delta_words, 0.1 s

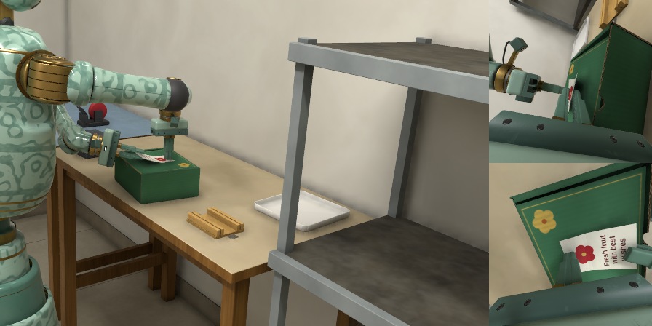R -205 563 1799, -1 100 0, -87 -1 -49, 0. L -289 552 1754, 98 18 9, -17 98 -12, 9. Base. Camera 1472, 2 30 95, 100 -8 0

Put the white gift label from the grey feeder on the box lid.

R down 3 tipaway 0 L left 19 up 5 near 3 open 3
